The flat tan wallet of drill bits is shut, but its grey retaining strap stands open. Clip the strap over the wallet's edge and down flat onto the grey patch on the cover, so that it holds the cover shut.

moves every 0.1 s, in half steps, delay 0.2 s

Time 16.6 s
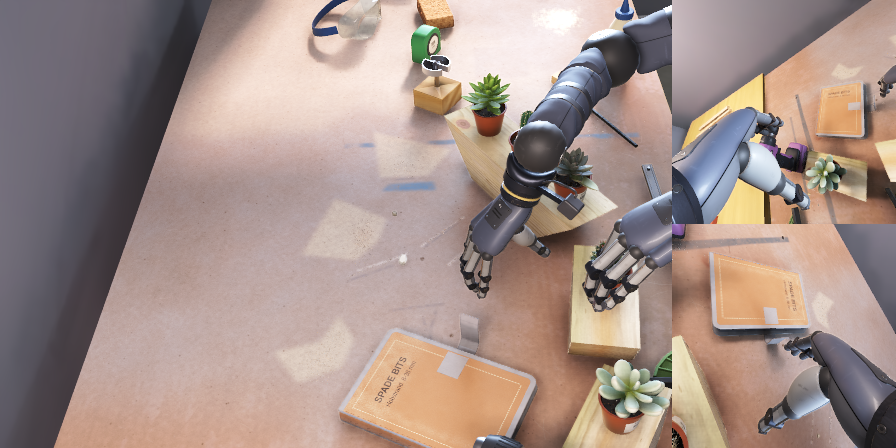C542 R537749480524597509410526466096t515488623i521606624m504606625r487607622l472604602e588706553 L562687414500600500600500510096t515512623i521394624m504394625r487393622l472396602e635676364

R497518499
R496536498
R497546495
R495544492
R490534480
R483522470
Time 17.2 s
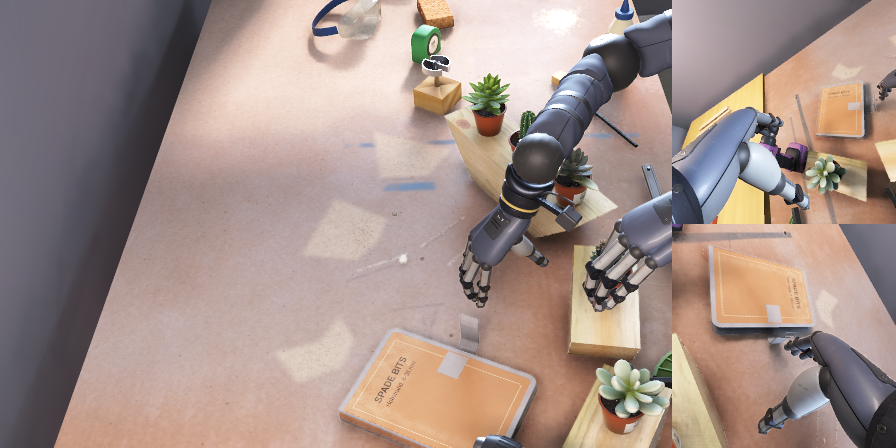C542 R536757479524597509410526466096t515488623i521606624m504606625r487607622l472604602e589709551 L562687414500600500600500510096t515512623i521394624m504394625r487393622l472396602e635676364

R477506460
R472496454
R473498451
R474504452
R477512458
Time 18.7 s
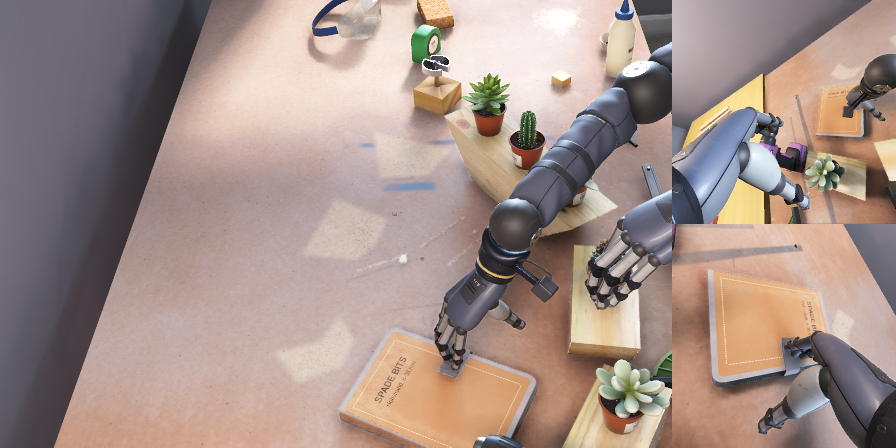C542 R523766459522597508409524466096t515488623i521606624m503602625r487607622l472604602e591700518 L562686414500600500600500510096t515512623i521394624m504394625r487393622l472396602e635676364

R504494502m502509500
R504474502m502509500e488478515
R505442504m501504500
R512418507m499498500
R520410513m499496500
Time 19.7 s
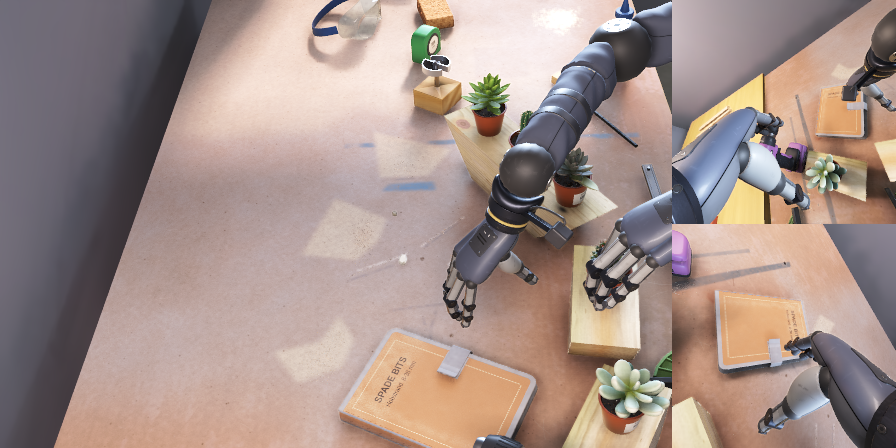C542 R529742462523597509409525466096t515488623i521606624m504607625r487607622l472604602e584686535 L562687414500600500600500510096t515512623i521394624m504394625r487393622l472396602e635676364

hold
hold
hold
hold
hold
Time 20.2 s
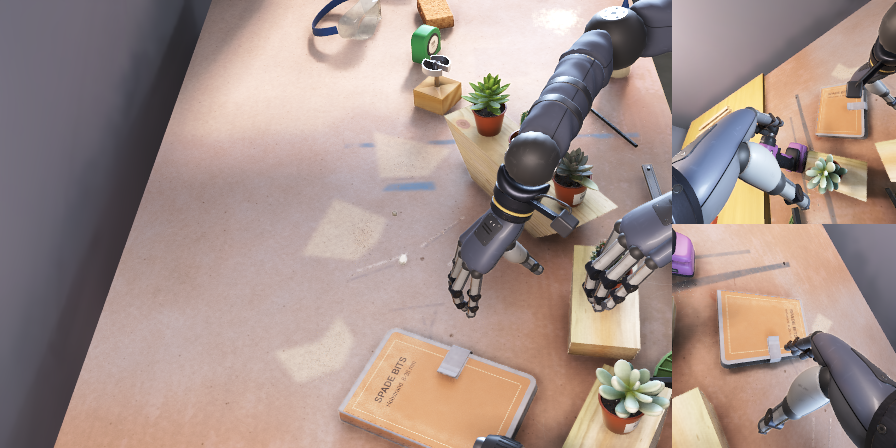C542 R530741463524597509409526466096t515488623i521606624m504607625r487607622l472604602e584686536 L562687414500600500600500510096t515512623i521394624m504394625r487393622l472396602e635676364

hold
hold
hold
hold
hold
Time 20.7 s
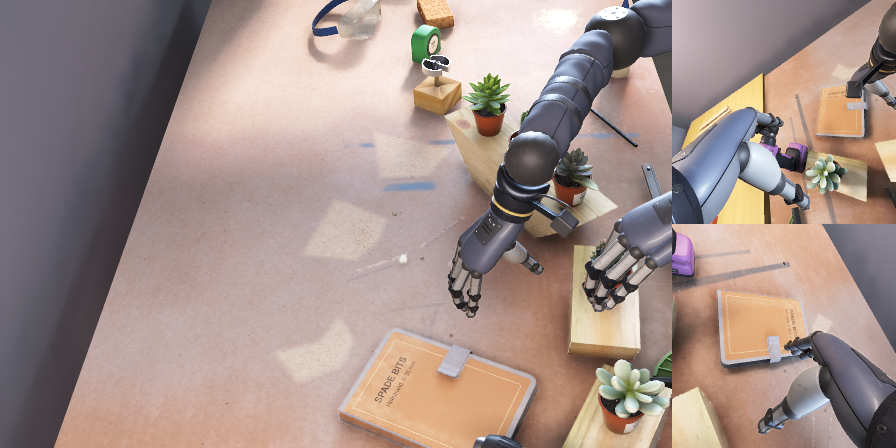C542 R530741463524597509409526466096t515488623i521606624m504607625r487607622l472604602e584686536 L562687414500600500600500510096t515512623i521394624m504394625r487393622l472396602e635676364

done
